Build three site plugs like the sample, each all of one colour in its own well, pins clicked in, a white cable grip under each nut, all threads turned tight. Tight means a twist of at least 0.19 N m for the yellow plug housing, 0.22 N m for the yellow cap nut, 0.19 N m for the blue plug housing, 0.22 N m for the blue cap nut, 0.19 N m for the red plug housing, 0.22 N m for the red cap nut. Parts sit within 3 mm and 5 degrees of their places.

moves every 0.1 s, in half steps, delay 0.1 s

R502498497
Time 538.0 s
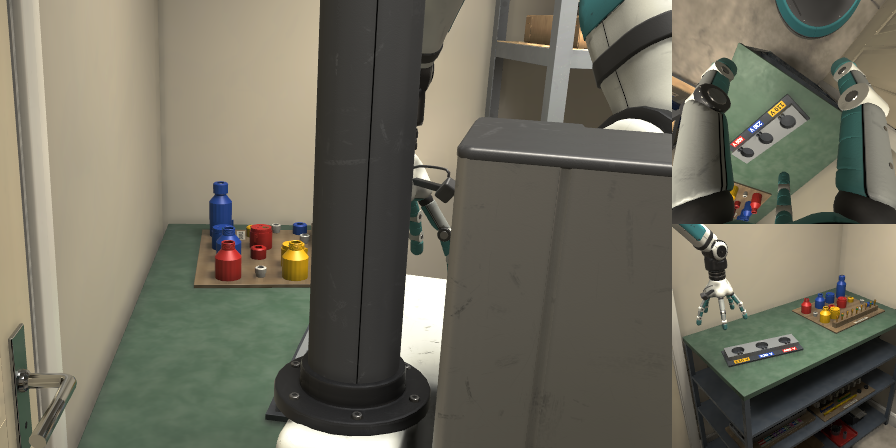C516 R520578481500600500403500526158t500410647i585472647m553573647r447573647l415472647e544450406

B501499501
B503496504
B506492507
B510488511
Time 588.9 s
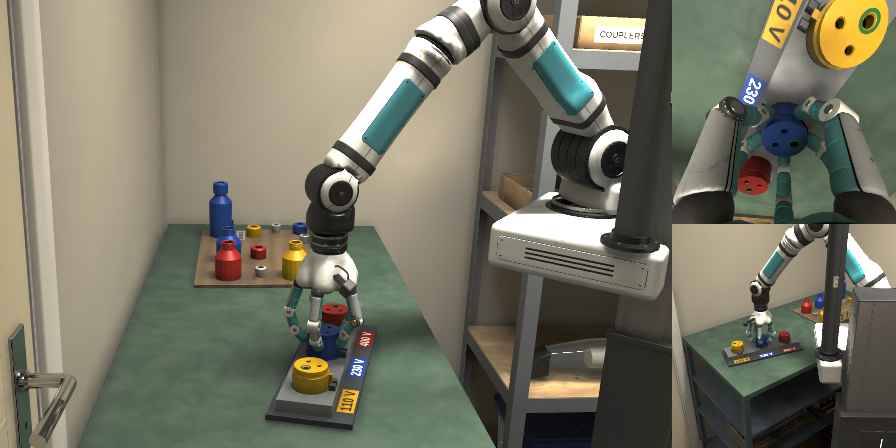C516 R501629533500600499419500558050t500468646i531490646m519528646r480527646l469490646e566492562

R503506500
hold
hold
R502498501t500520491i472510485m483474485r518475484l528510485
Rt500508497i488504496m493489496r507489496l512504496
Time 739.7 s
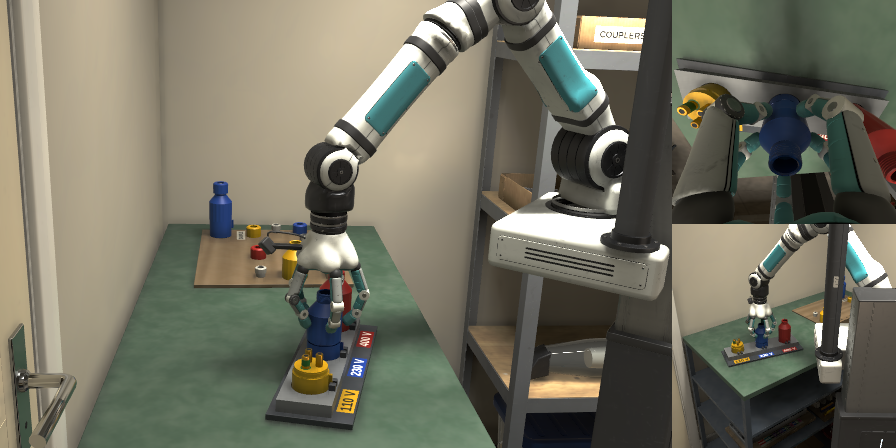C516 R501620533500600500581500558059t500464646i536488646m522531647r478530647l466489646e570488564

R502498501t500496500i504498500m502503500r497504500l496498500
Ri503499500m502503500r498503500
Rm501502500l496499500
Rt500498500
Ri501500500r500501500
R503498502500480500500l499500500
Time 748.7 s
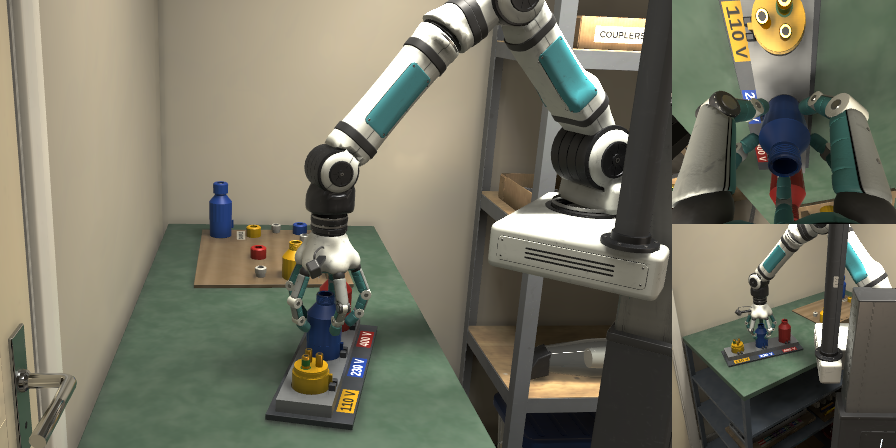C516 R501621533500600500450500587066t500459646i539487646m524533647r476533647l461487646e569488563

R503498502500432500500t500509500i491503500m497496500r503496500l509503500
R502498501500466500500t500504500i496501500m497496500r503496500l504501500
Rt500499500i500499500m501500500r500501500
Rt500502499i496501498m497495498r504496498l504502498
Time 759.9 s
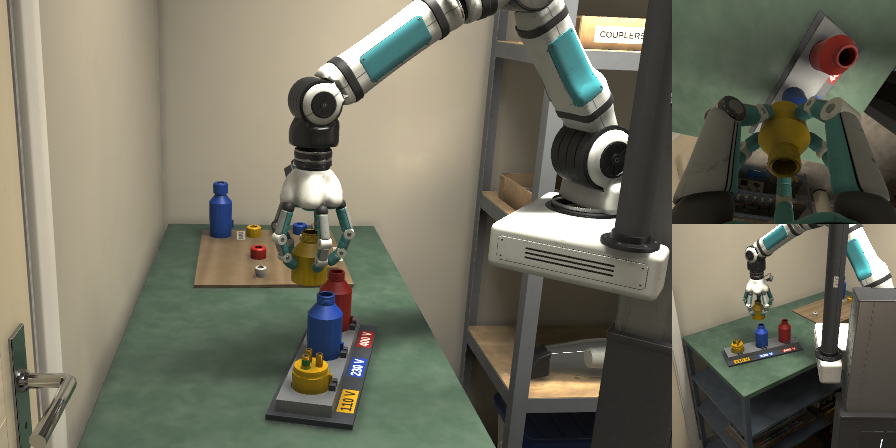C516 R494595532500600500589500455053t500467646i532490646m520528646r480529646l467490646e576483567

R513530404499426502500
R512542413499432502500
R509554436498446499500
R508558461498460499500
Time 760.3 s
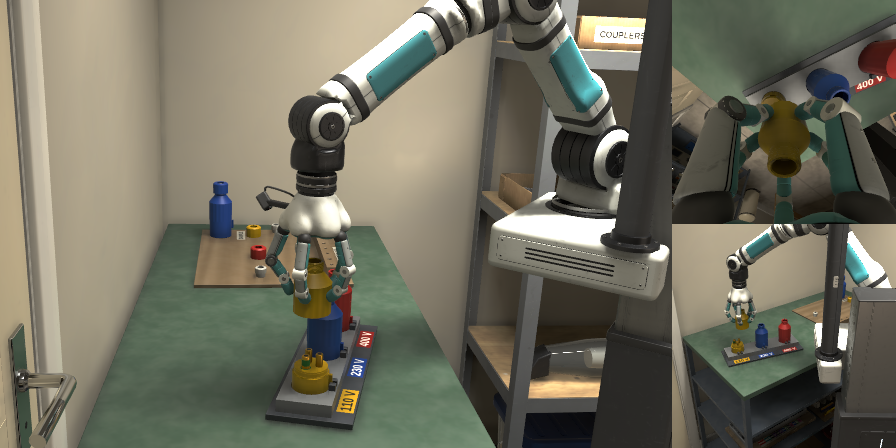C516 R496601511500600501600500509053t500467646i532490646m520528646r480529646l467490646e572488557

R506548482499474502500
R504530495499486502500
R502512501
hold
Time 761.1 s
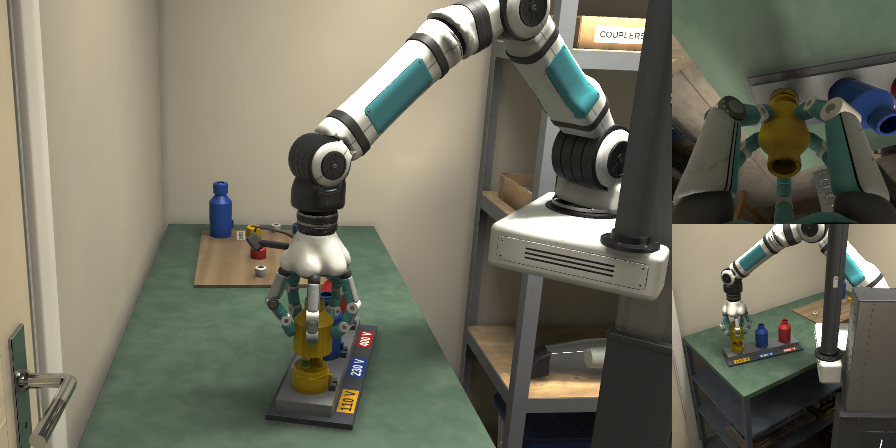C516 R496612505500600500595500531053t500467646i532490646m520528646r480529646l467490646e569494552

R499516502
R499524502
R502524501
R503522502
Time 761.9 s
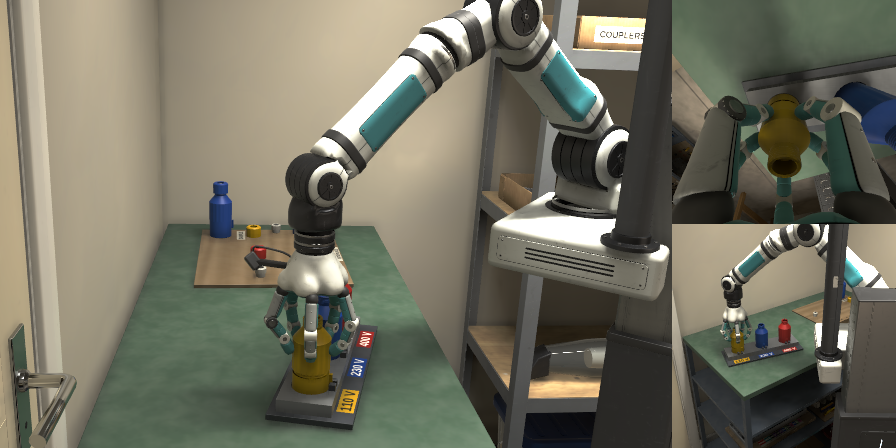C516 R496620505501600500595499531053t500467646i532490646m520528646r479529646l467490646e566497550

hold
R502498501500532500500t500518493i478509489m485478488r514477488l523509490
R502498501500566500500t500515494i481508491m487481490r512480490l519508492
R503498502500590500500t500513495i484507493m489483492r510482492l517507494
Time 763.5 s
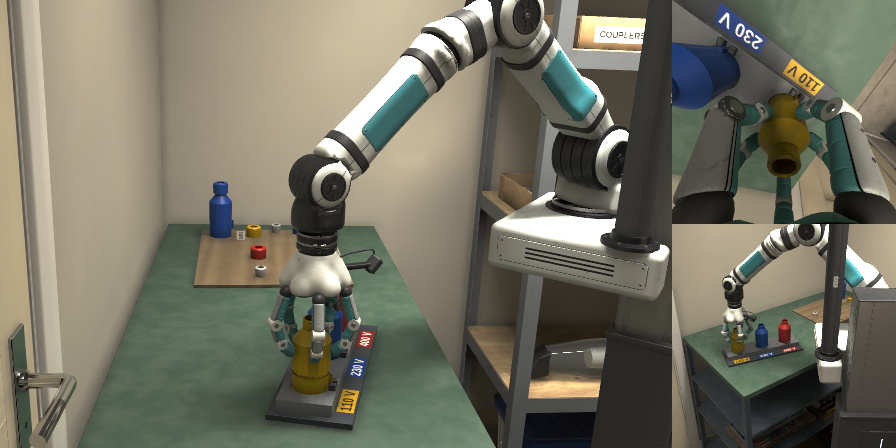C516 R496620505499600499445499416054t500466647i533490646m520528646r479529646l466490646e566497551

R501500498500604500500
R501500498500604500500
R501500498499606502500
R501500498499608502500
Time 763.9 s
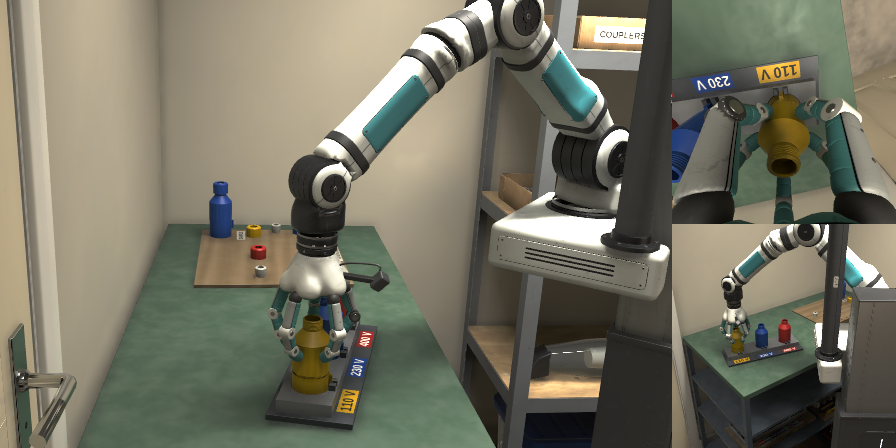C516 R496620505499600501403500478054t500466647i533490646m520528646r479529646l466490646e566497550

R500500500499608502500
R500500500499608502500
R500500500499608502500i490505496m493489495r507488495
R500500500500608500500
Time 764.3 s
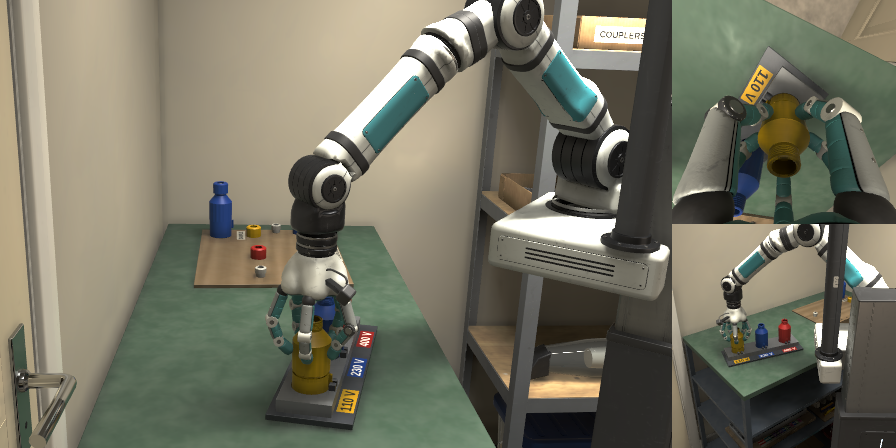C516 R496620505499600501416499554054t500466647i533490646m520529646r479529646l466490646e566497550

R500500500500608500500l511505496
R500500500499610502500
R500500503499610502500r508488495
R500500503499608502500
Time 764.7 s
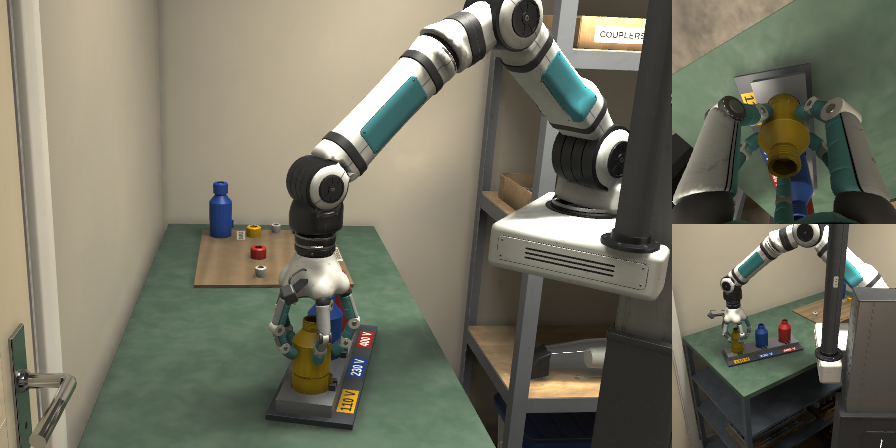C516 R496620505500600501480499598054t500466646i533490646m520529646r478529646l466490646e566498550

R500500503500608500500
R502498501500604500500
R502500501500592500500
R502500501500570500500t500505498i494503498m495493497r504492497l507503498
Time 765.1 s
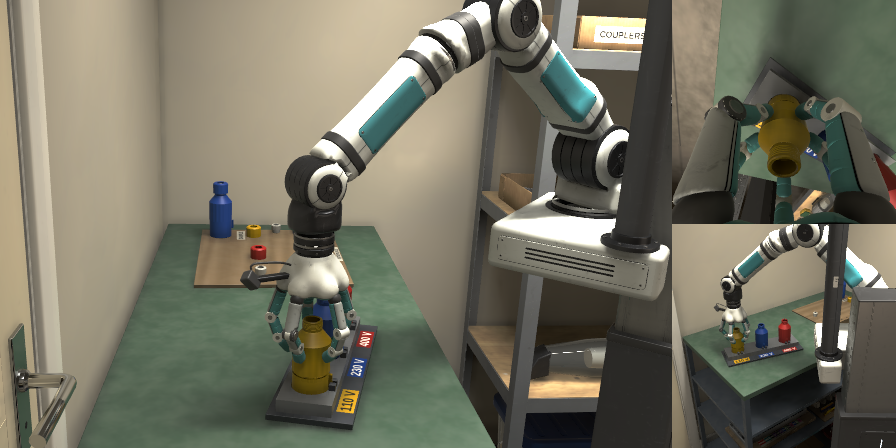C516 R496620505501600500553499585054t500466646i533490646m520529646r479529647l466490646e565498550

R502500501500536500500t500501500i499500500m499499500r501498500l501500500
Rt500499500i501500500m500501500r499500500l499500500
Rr499500500
Rt500499500i501500500m500500499r499500500l499500500
Rt500499500m501500500r499500500l499499500
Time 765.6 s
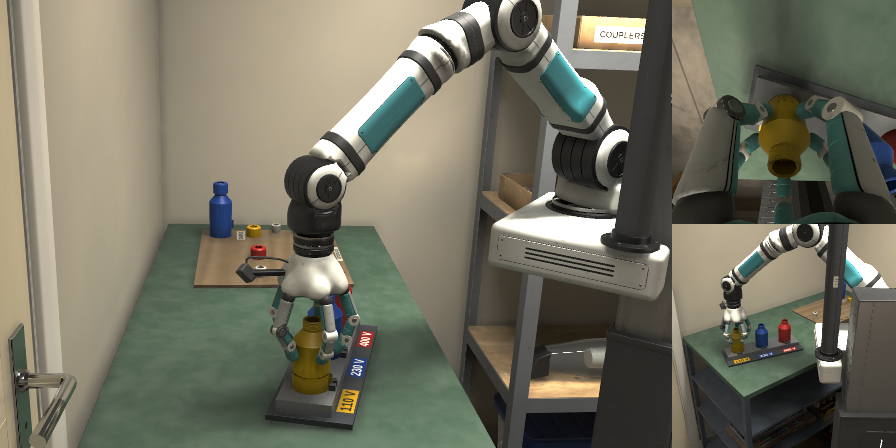C516 R496620505501600500572499570058t500465647i534490646m521531646r478531647l465490647e565498550

Rt500496500i504499500m502503500r498503500l496498500
Rt500494500i505498500m504504500r497505499l495498500
Rr498503500l497499500
Rm501501500r499501500l499499500
Ri501499500r500499500
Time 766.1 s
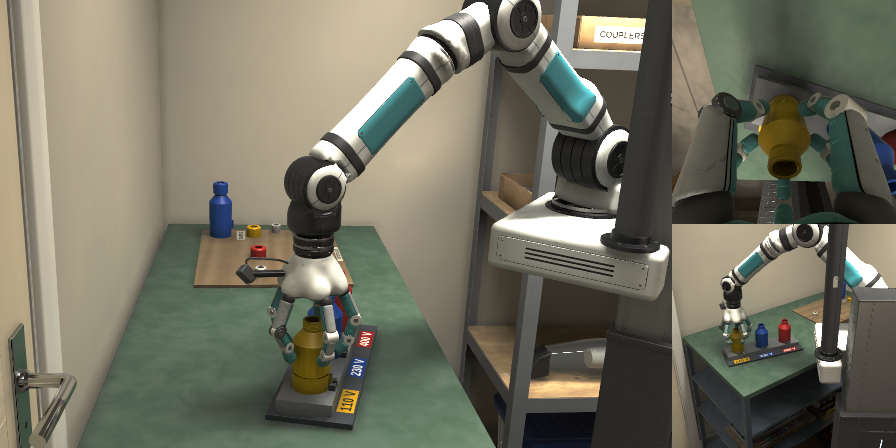C516 R496621505501600500571499570067t500459647i539488646m525534646r475534646l460488647e565498550

R503496502500488500500
R503496502500458500500
R502498501499428502500
R502498501499408502500
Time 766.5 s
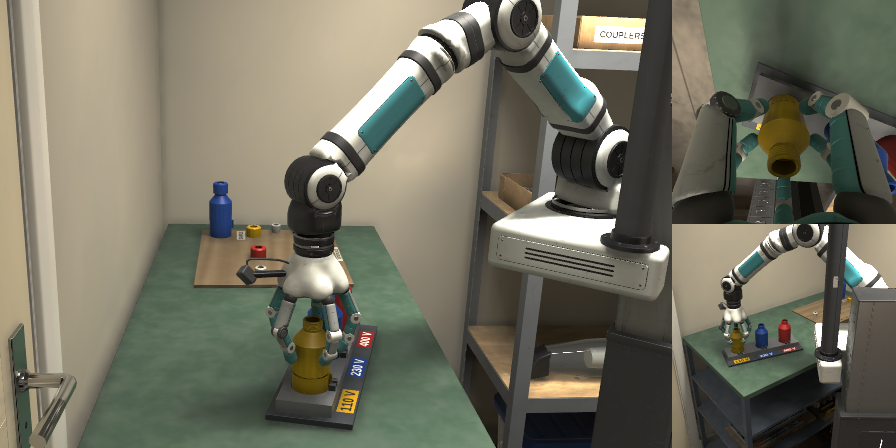C516 R496620505501600500561499579067t500458647i539487646m524534646r475534647l461487647e565498550

R502498501500396500500
R503498500500392500500
R503498500500390500500
R504498501500390500500
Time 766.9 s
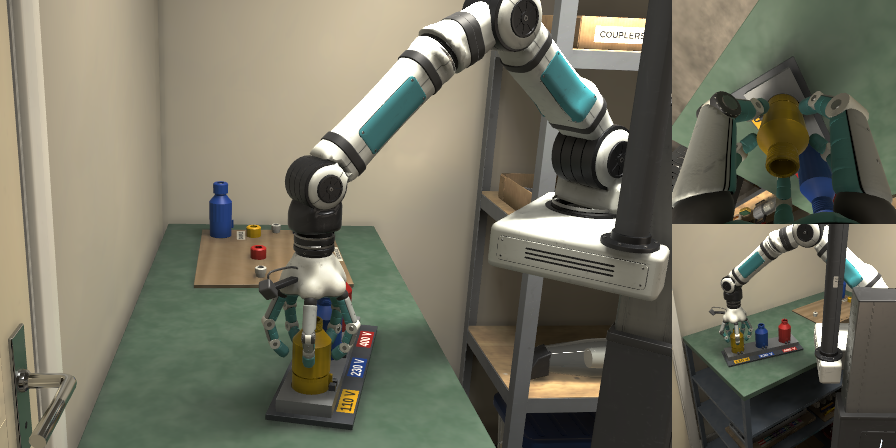C516 R496620505500600500493500600067t500458647i539487646m524534646r475534647l461487647e566498550

R503498502500390500500
R502498501499392502500
R502498501500392500500
R502498501500390500500
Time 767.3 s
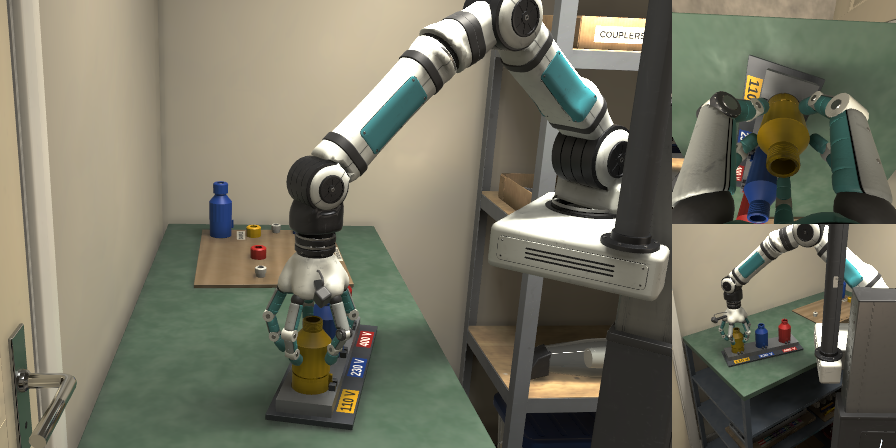C516 R496620505500600500424500565067t500458647i539487646m524534646r475534647l461487647e566497550

R502498501500390500500
R502498501500390500500
R502498501500390500500
R503498500500392500500
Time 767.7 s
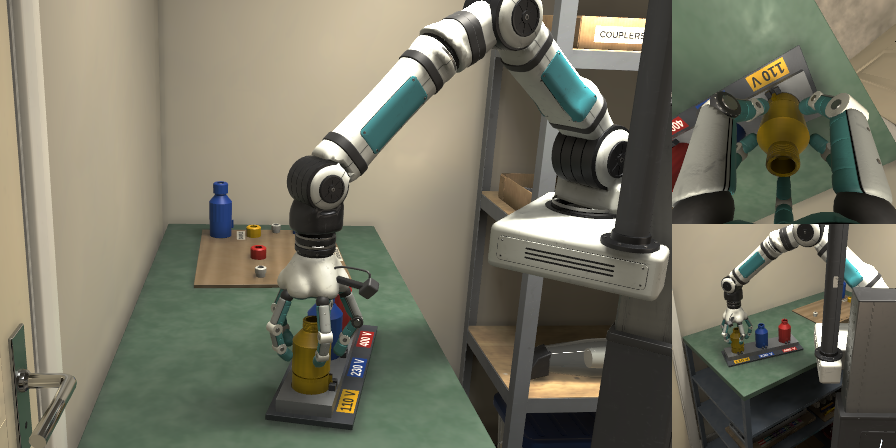C516 R496620505500600500401500490067t500458647i539487646m524534646r475534647l461487647e566497550

R503498500500392500500
R502498501500390500500
R502498501500390500500
R503498502500390500500
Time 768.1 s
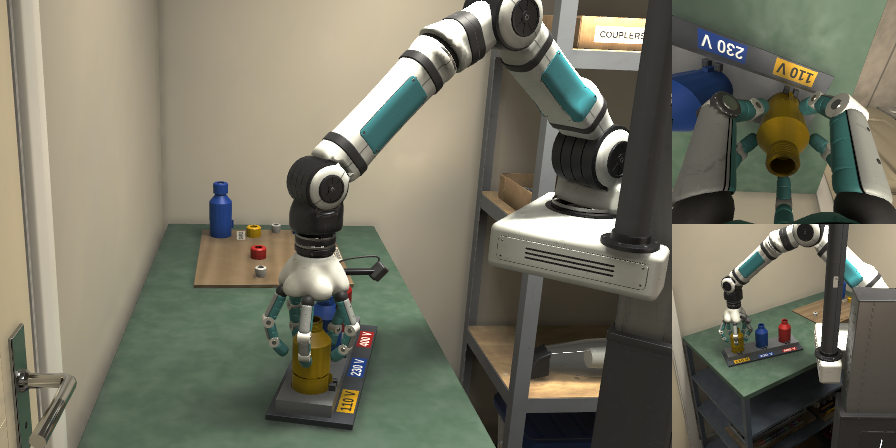C516 R496620505500600500438500421067t500458647i539487646m524534646r475534647l461487647e566497550

R503498502500392500500
R502498501502392501500
R502498501502390501500
R503498500500390500500
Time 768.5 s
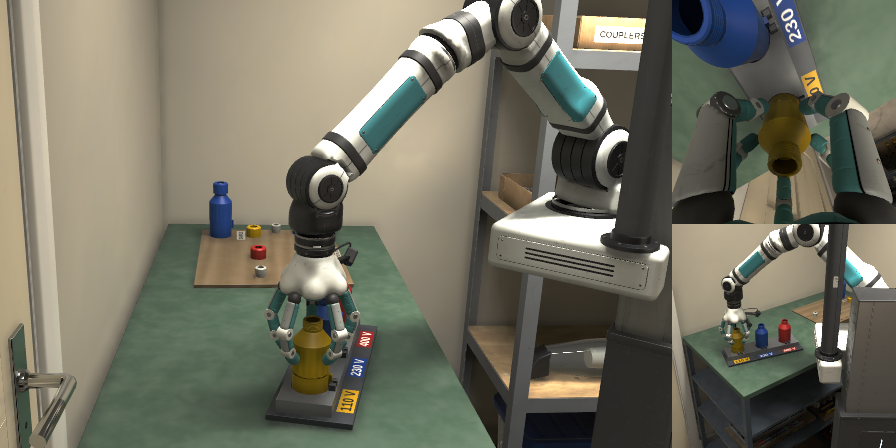C516 R496620505500600500513500401067t500458647i539487646m524534646r475534647l461487647e566497550

R502498501500390500500
R502498501500390500500
R502498501500392500500
R504498501500392500500
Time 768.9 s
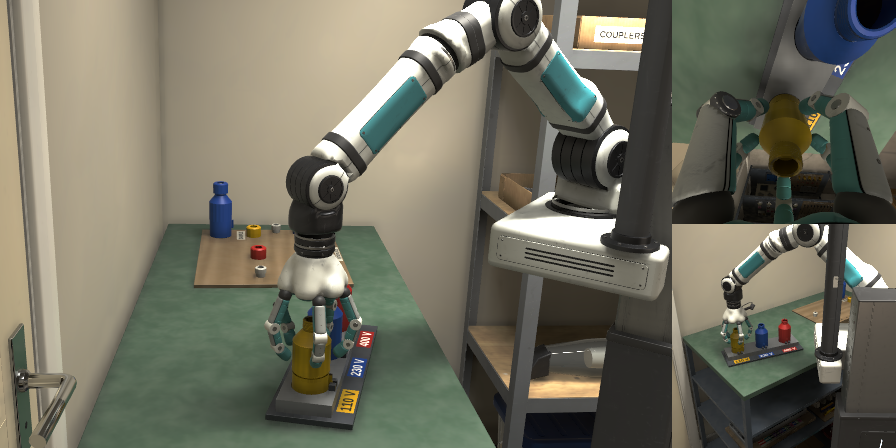C516 R496620505500600500581500441067t500458647i539487646m524534646r475534647l461487647e566498550

R503498502500392500500t500502500i499500500m500499500r501499500l502501500
R502496501500402500500t500505500i496501500m498496500r503496500l505502500
R502496501500418500500t500505500i493502500m496494500r505494500
R503498500499450502500t500505500i496501500m494493500r503496500l505501500
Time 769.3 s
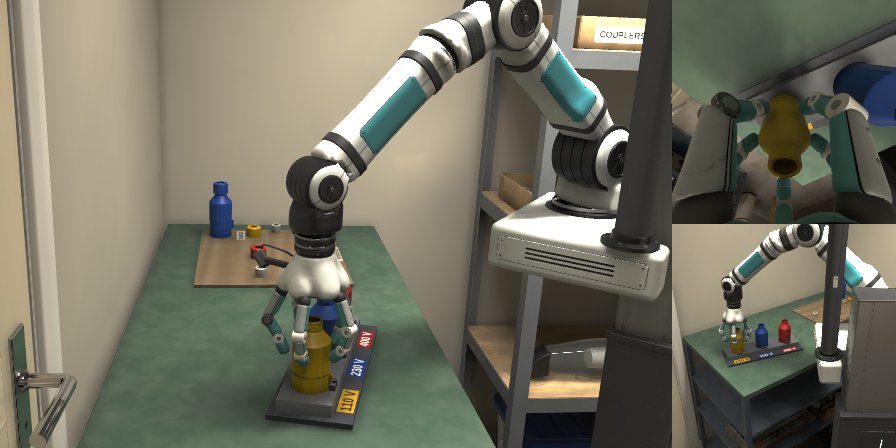C516 R496620505500600500599500514064t500461647i538488646m524533646r476533647l462488647e566498550

R502498501499480502500t500505500i496501500m497497500r503496500l505501500
R502498501t500503500i499500500m500499500r501499500l502501500
R502500501500504500500t500503498i495502498m497495498r504496498l505502498
R502500501500530500500t500506497i490503497m494491496r507491496l510503496
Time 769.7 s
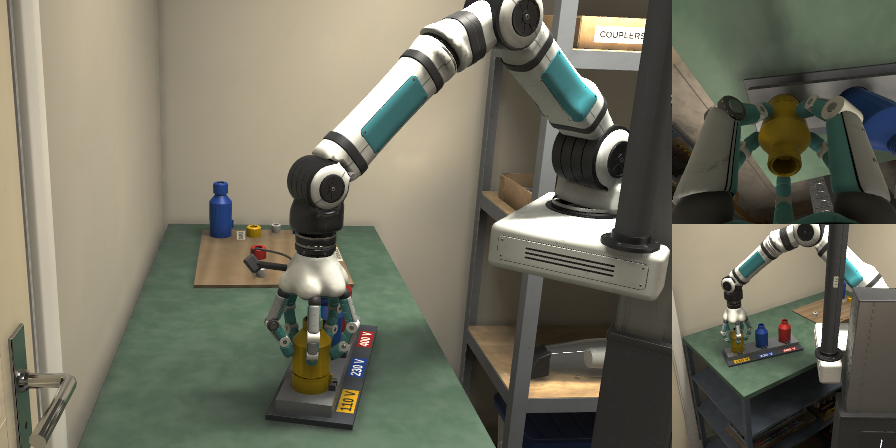C516 R496620505500600500593500536056t500465647i535489647m521530647r478529647l466489647e566497550

R502498501500560500500t500509496i487504495m492488495r509489495l512504495
R502498501500586500500t500508497
R502498501500602500500m491490496l511503496
R502498501500608500500r507490496
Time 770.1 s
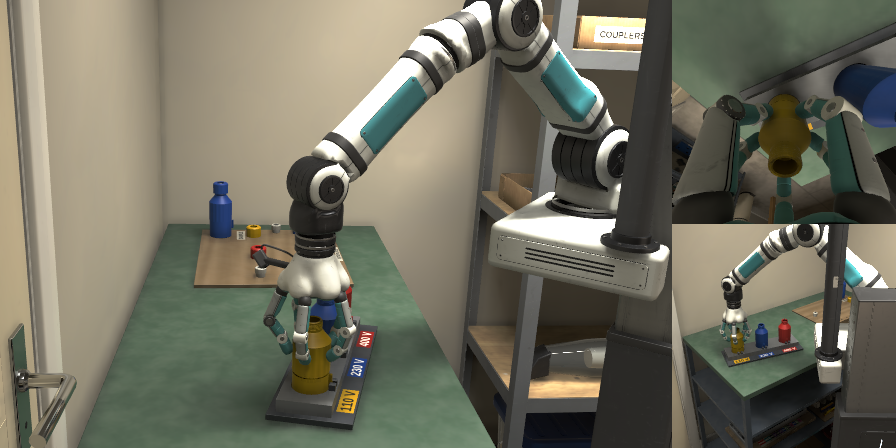C516 R496621505500600500600500498054t500466646i534489646m522529646r479529646l467490646e566498550

R502498501499610502500
R503498502499610502500i489505496
R503498502500610500500
R502498501500610500500
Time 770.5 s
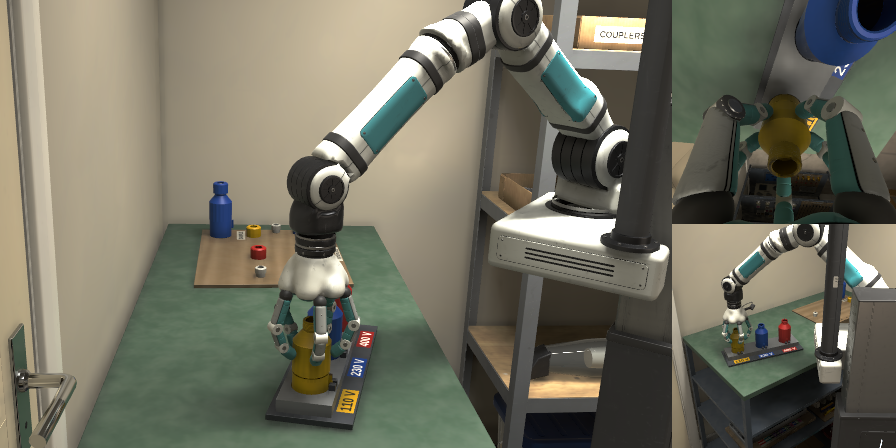C516 R496621505500600500569500427054t500466646i534489646m521529646r479528646l467490646e566497550

R502498501500610500500
R504498501500610500500
R503498500500610500500
R503498500500608500500
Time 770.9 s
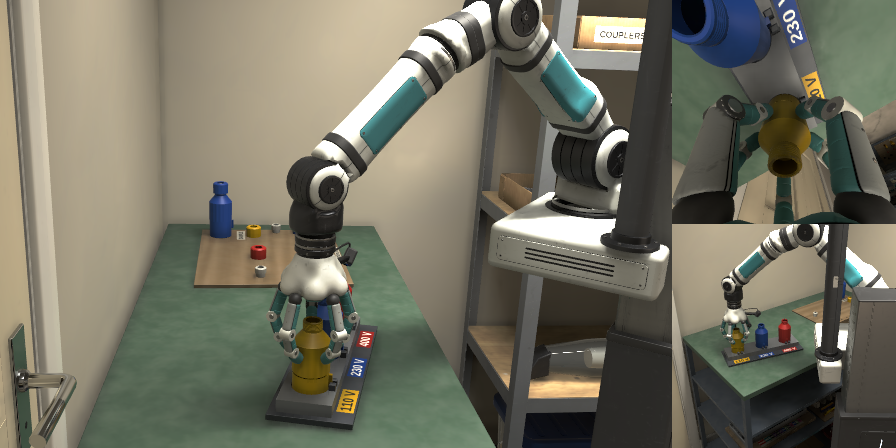C516 R496621505500600500495500400054t500466646i534489646m521529646r479528646l467489646e566497550

R503498500500608500500
R503498500500606500500
R503498500500604500500
R502498501500604500500
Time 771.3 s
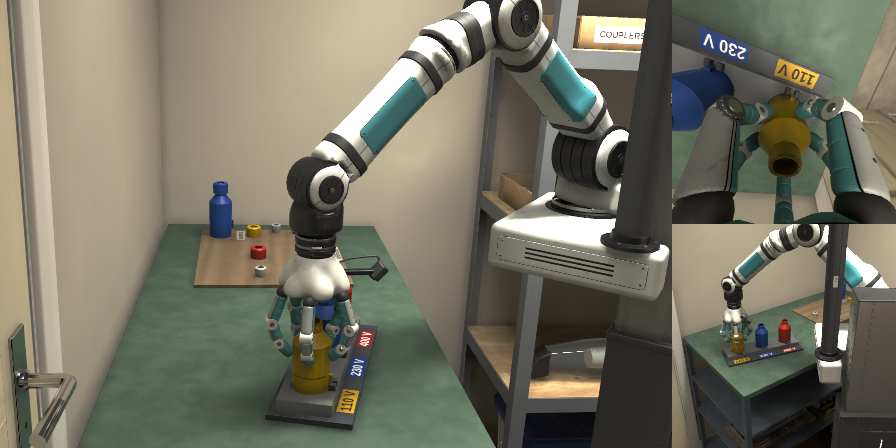C516 R496621505500600500426500433054t500465646i534489646m521529646r479528646l467489646e566498550

R502498501499606502500
R503498500499608502500
R503498500500610500500
R503498500500610500500
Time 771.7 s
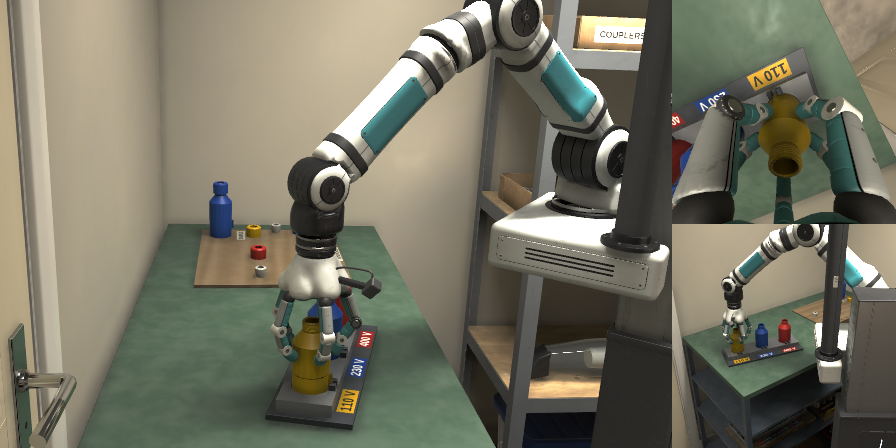C516 R496621505500600500400500504054t500466646i534489646m521529646r479528646l467489646e566497550

R502498501500610500500
R502498501500610500500
R502498501500610500500
R502498501499610502500
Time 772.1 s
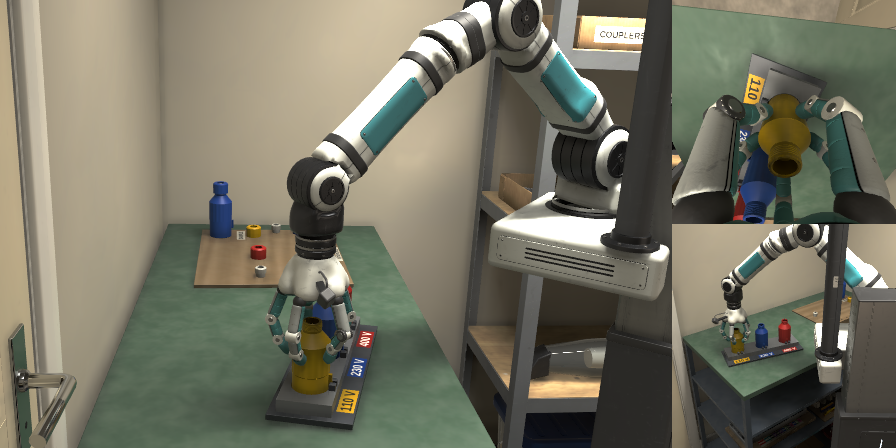C516 R496621505500600500434500575054t500466646i534489646m521529646r479528646l467489646e566498550

R500498500499610502500
R500498500500610500500
R500498500500610500500
R502498501500604500500
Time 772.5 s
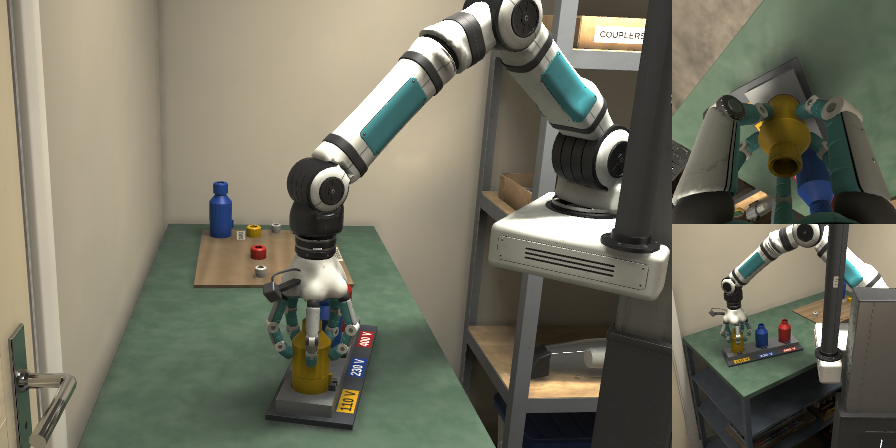C516 R496621505500600500508500600054t500466646i534489646m521529646r479528646l467489646e566498550

R502498501499592502500m491490495r509490496
R502498501499572502500
R502498501500538500500
hold
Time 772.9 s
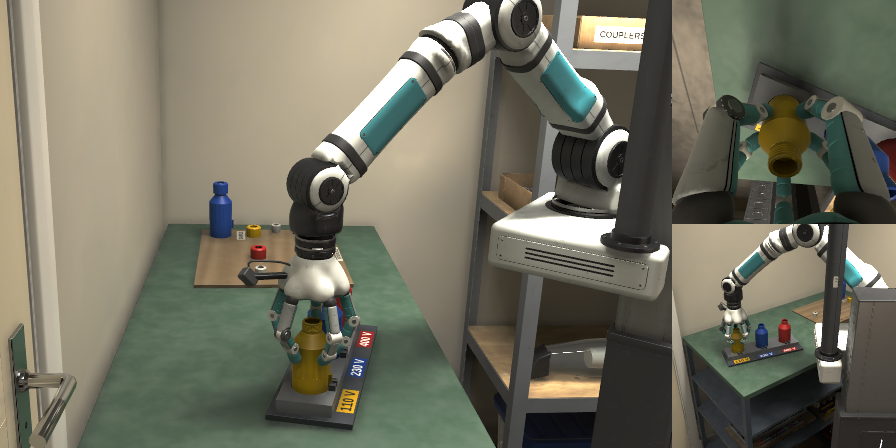C516 R496621505500600500568500573054t500466646i534489646m521529646r479528646l467489646e566498550

hold
Rt500506498i490504497m493491496r508492496l509503497
R502498501499498502500t500503500i496501499m497496499r503496499l504501499
Rt500499500i501500500m500500501r500500501l499500500
Rm500501500r500501500
